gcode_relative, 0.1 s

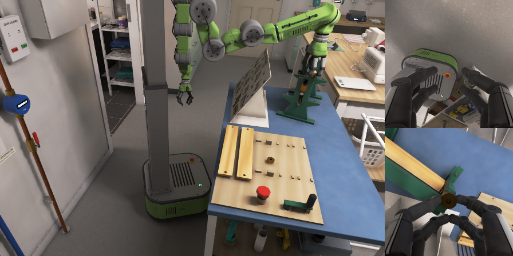R 572 -334 1113, 0 0 -100, -6 -100 0, 22, tips 18 -19 146, 18 19 146, -18 5 142, -18 -5 142. L 135 388 604, -6 -20 -98, 98 19 -10, 40, tips 18 28 147, 18 -27 147, -18 -27 147, -18 27 147. Base. Camera -225 -1327 1574, 20 80 -56, 97 -22 3

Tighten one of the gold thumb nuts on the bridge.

T1 G91 G1 X1.1 Y2.6 Z0.4 A0.0 B0.0 C-12.6 S5.8
T1 M100 (thumb) 0.0 -3.8 2.5
T1 M100 (index) 0.0 3.7 4.5
T1 M100 (middle) 0.0 4.8 7.2
T1 M100 (ring) 0.0 -5.0 7.1
T2 G91 G1 X0.0 Y0.0 Z0.0 A0.0 B0.0 C0.0 S40.0
